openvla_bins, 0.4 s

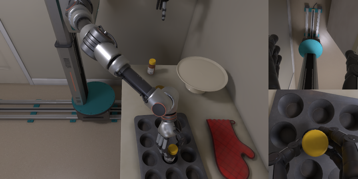R 155 253 757, 14 94 30, -93 23 -30, 36, tips 0 -24 144, 23 18 145, 0 29 147, -23 23 146. L 185 -514 1229, -4 66 75, 3 75 -66, 126, tips 0 76 145, 23 -74 147, 0 -74 147, -23 -74 147. Base. Camera 1713, 4 -66 -75

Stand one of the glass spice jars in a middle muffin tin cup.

128 129 128 129 126 125 77 128 108 135 128 134 129 128 148 134 128 140 131 128 128 128 128 128 128 255 128 128 128 128 128 128 128 128 128 128 128 128 128 128 128
